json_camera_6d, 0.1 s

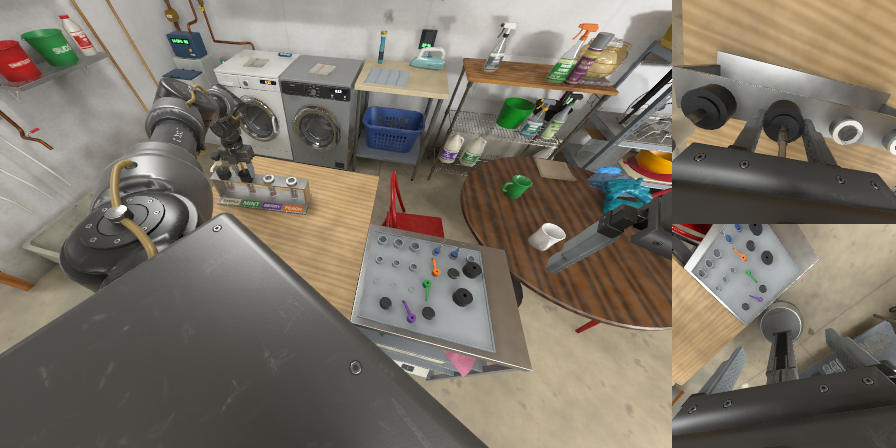R 303 75 234, 0 60 80, 75 53 -40, 110. L -362 -202 894, 0 60 80, 99 12 -9, 51. Base. Head 42 53. Camera 1591, 0 -60 -80
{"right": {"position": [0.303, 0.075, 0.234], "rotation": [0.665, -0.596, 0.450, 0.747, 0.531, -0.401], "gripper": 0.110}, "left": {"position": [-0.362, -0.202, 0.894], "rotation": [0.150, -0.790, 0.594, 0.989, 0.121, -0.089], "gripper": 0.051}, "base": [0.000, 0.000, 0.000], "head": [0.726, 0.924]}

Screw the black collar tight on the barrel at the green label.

{"right": {"position": [0.303, 0.076, 0.234], "rotation": [0.665, -0.595, 0.450, 0.747, 0.531, -0.401], "gripper": 0.110}, "left": {"position": [-0.362, -0.201, 0.894], "rotation": [0.532, -0.677, 0.509, 0.847, 0.425, -0.319], "gripper": 0.045}, "base": [0.000, 0.000, 0.000], "head": [0.726, 0.924]}
